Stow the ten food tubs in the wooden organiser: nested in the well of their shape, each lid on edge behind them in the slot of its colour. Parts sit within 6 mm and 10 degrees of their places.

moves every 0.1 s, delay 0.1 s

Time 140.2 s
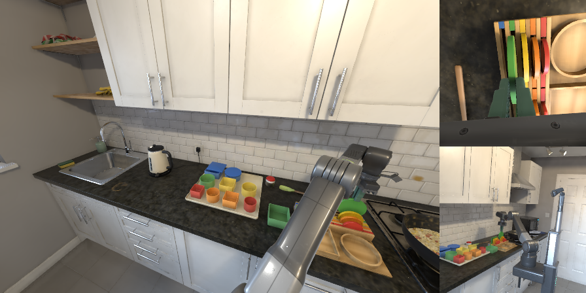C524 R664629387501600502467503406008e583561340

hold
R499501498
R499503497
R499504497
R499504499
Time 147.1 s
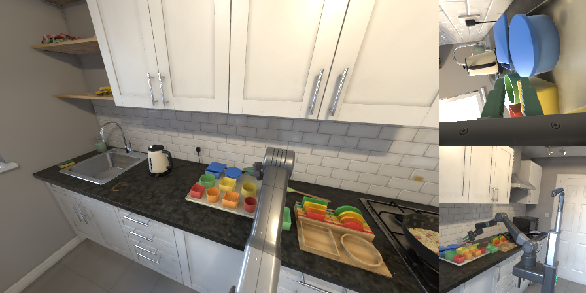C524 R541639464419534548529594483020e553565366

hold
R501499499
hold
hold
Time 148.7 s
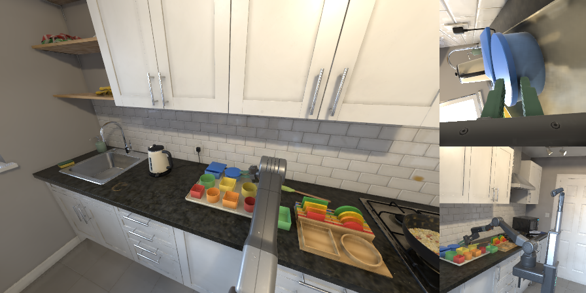C524 R537652474419534548530594483020e552578374

R498496500
R498492500
R498489500
R497487500
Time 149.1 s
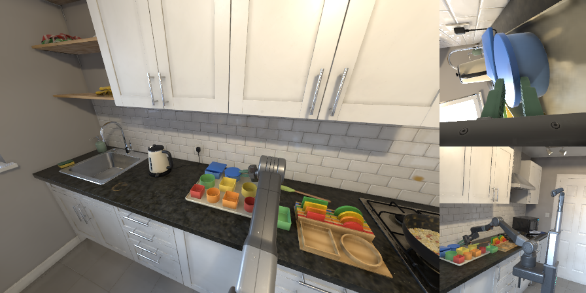C524 R536651474419534548529594483020e551578374

R497487500
R496488500
R497489501
R498492500
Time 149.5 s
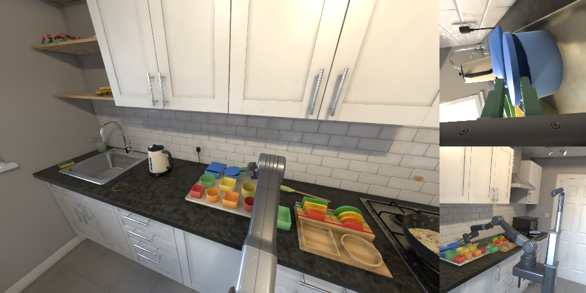C524 R535646475419534548530594483020e550575373

hold
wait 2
R500499499500500500480
hold
hold
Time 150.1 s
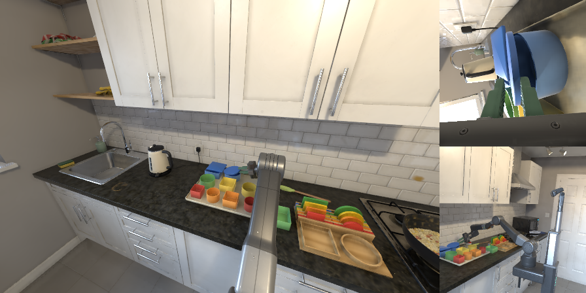C524 R534644475419534548530594483020e549574373

R499499499
hold
hold
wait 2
R500492499
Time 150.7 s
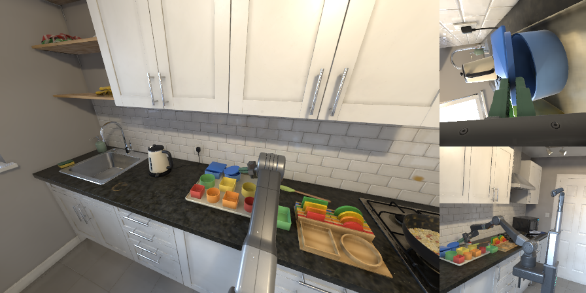C524 R534644475419534548530594483008e549574373

R503485497502499500500
R513481488507495499500
R526482479512491497500
R538483471516488495500
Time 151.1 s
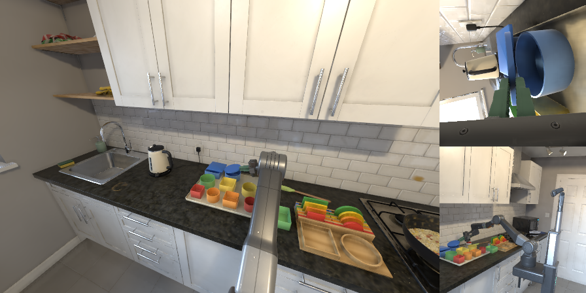C524 R537640473418533547531594488008e551572371

R546484465519486493500
R551485463520486491500
R553486462519486489500
R553488462519487487500
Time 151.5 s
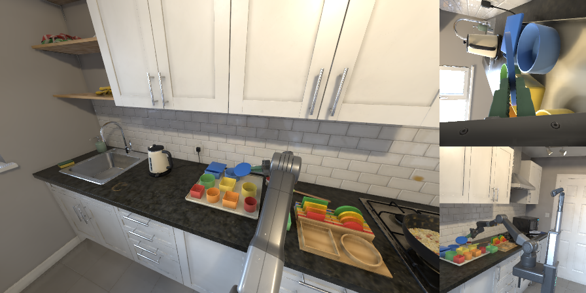C524 R555633460413530539539590519008e561571365

R553490463518488484500
R554491463517488482500
R555492463515488481500
R555493464513489479500
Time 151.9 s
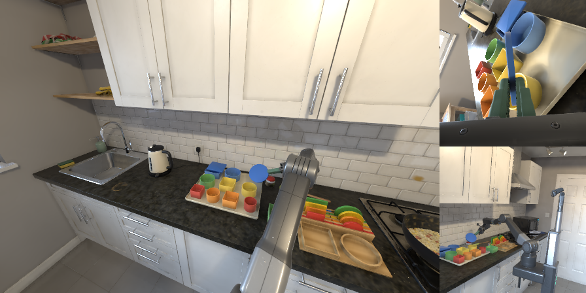C524 R578629444414540532551571549008e571570358

R555493464512489477500
R556493464510489475500
R558494464508489474500
R558495464505489473500
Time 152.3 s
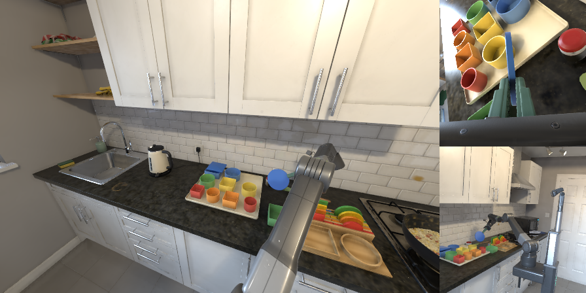C524 R603626429426561528560542568008e577567351

R559496464503489473500
R559496464501488472500
R560497464500487471500
R561497464498487471500
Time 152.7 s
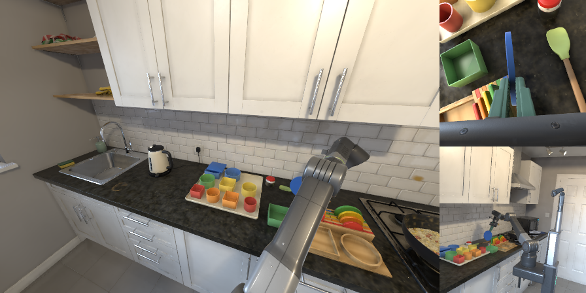C524 R628624414449583522558514580008e581566347

R561498464495486471500
R556499466494487473500
R549501471493488477500
R537504477494490482500
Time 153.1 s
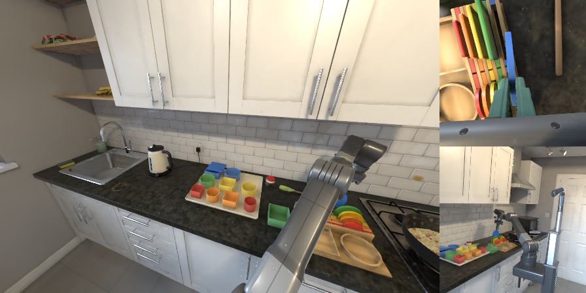C524 R653624399483598510543498590008e584566344

R526508485495493488500
R513505492498496493500
hold
R499498499500500499500
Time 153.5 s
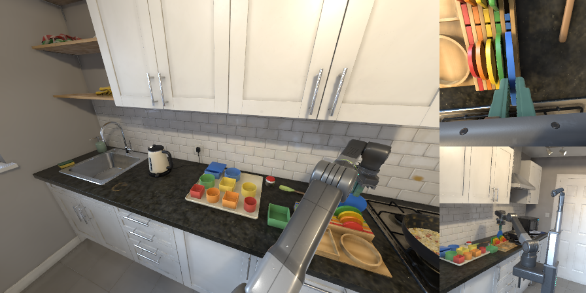C524 R666627392500600503533497594008e585567343

R498499499
hold
hold
hold
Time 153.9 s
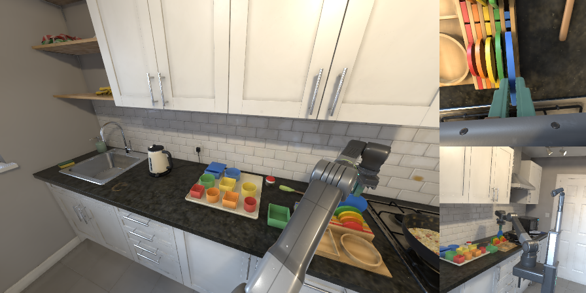C524 R666626392501600503533497594008e585567343

R497499500
hold
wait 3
R498501498
R498503498
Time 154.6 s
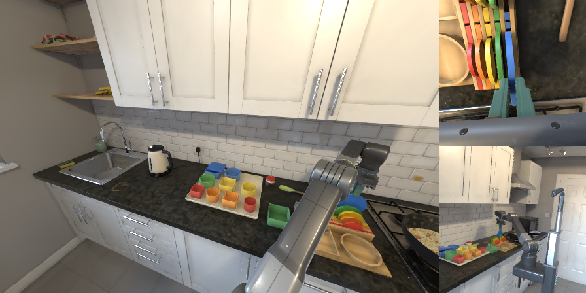C524 R665626392501600503533497594008e585567343

R498504499501500499500
R498505499
R498504499
R499504499
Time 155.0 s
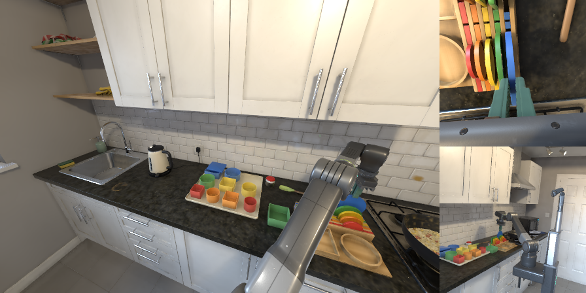C524 R665629392501600504533496594008e584565342

R499505499
R499505499
R499504499
R498504499
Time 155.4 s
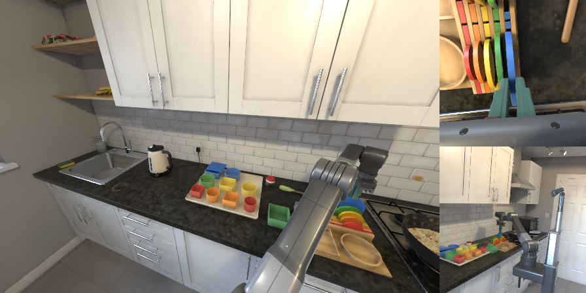C524 R665631392501600504533496594008e584565342

R498505499
R498505499
R499505499
R499504499501500500500
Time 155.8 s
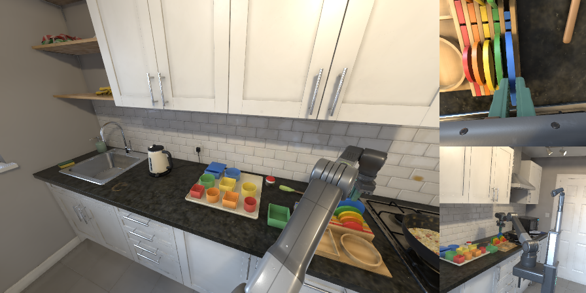C524 R665634392501600504533496594008e584566342

R498504498
R497503497502500499500
R497503497503500499500
R498503497503500499500
